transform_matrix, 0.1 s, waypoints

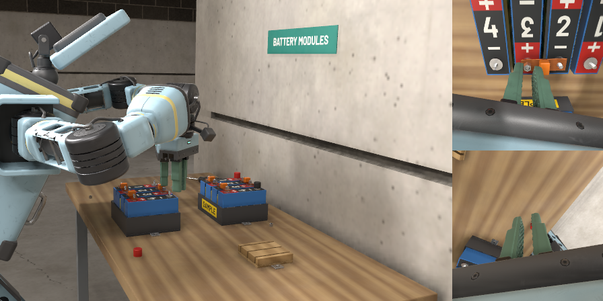R 370 -385 198, 0 0 -100, -73 -68 0, 13. L 434 -76 135, -1 0 -100, 24 97 0, 14. Base. Camera -38 -1511 495, 42 89 -17, 91 -42 3
right matrix: 0.678 -0.735 -0.003 0.370 -0.735 -0.678 -0.002 -0.385 -0.001 0.003 -1.000 0.198; gripper: 0.013
left matrix: -0.970 0.241 -0.006 0.434 0.241 0.970 0.005 -0.076 0.007 0.003 -1.000 0.135; gripper: 0.014
base: 0.000 0.000 0.000

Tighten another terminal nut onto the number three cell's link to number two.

right matrix: 0.676 -0.737 -0.003 0.370 -0.737 -0.676 0.009 -0.385 -0.009 -0.005 -1.000 0.198
left matrix: -0.962 -0.272 0.001 0.434 -0.272 0.962 0.005 -0.076 -0.002 0.004 -1.000 0.135
base: 0.000 0.001 0.000
